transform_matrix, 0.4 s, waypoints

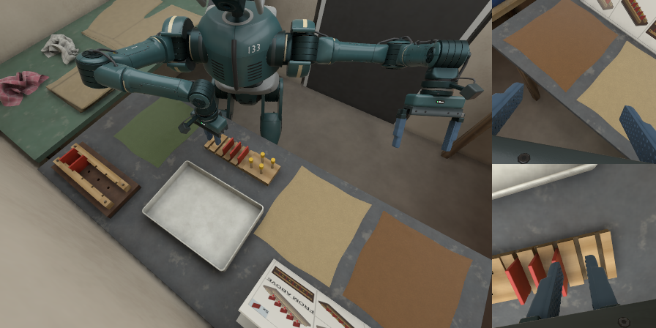R 348 -57 898, 0 0 -100, -48 -88 0, 27. L 422 520 1050, 67 0 -74, 0 -100 0, 110. Base. Camera 815 136 1576, -49 -9 -87, -12 99 -4
right matrix: 0.876 -0.483 0.000 0.348 -0.483 -0.876 -0.001 -0.057 0.000 0.001 -1.000 0.898; gripper: 0.027
left matrix: 0.740 0.000 0.673 0.422 -0.002 -1.000 0.002 0.520 0.673 -0.003 -0.740 1.050; gripper: 0.110
base: 0.000 0.000 0.000

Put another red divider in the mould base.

right matrix: 0.876 -0.483 0.001 0.337 -0.483 -0.876 0.005 -0.016 -0.001 -0.005 -1.000 0.876
left matrix: 0.740 -0.001 0.673 0.422 -0.002 -1.000 0.001 0.520 0.673 -0.003 -0.740 1.050
